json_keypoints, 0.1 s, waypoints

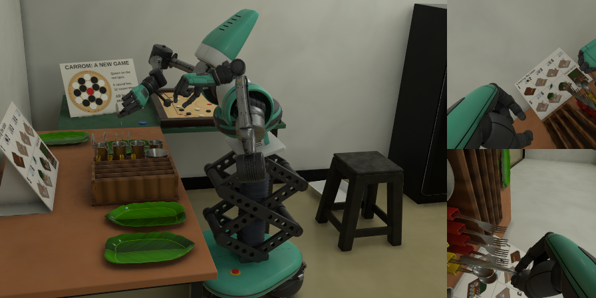R 551 85 236, 84 4 -55, 1 100 9, 0, tips 16 37 125, 16 56 126, 6 44 68, -10 41 60, -22 40 55. L 370 330 350, 47 -9 -88, -87 14 -48, 8, tips 15 -30 125, 15 -63 126, 7 -44 74, -10 -40 66, -21 -39 59. Base. Camera 673 1929 816, -26 -90 -36, -96 26 4
{"right": {"points": [450.2, 80.7, 301.5, 550.6, 75.5, 235.2, 550.8, 95.4, 237.0], "thumb": [15.8, 37.2, 125.0], "index": [16.4, 56.3, 126.3], "middle": [6.4, 43.8, 68.3], "ring": [-10.3, 41.4, 60.2], "little": [-21.6, 40.2, 54.7]}, "left": {"points": [314.1, 340.3, 455.3, 358.0, 332.1, 343.0, 382.6, 328.0, 356.4], "thumb": [14.7, -30.1, 124.6], "index": [15.1, -63.3, 125.5], "middle": [6.7, -43.5, 73.9], "ring": [-10.2, -40.2, 66.2], "little": [-21.4, -39.2, 59.2]}, "base": [0.0, 0.0, 0.000]}

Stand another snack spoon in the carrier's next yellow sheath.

{"right": {"points": [457.0, 99.5, 270.3, 557.7, 96.3, 204.4, 557.5, 116.2, 206.1], "thumb": [15.6, 42.8, 123.8], "index": [17.1, 50.8, 124.2], "middle": [6.3, 43.7, 69.0], "ring": [-9.6, 40.6, 60.8], "little": [-21.2, 40.1, 54.6]}, "left": {"points": [313.8, 340.4, 456.1, 357.4, 332.1, 343.7, 382.1, 327.9, 357.2], "thumb": [15.5, -29.3, 124.4], "index": [14.8, -64.0, 125.6], "middle": [6.6, -43.5, 74.0], "ring": [-10.2, -40.2, 65.9], "little": [-21.5, -39.6, 58.7]}, "base": [-0.1, -0.5, -0.001]}
